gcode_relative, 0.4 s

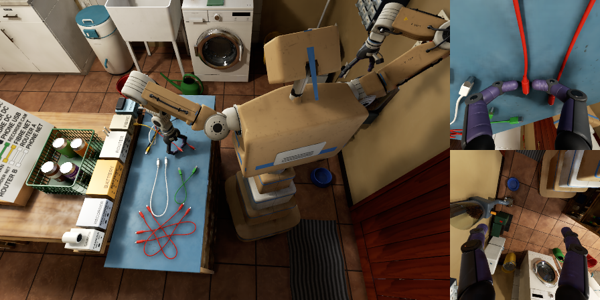R 227 -439 265, 0 0 -100, 0 100 0, 126, tips 0 -74 146, 0 74 147. L 187 464 -1, -21 -14 -97, 56 -83 0, 21, tips 0 19 130, 0 -19 130. Base. Camera -453 344 1077, 47 -9 -88, -24 -97 -3

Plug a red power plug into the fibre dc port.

T1 G91 G1 X-0.1 Y-0.3 Z-0.1
T2 G91 G1 X0.0 Y0.0 Z0.0 A0.0 B0.0 C0.0 S12.5
T2 M100 (thumb) 0.0 -5.8 1.0
T2 M100 (index) 0.0 3.9 0.5
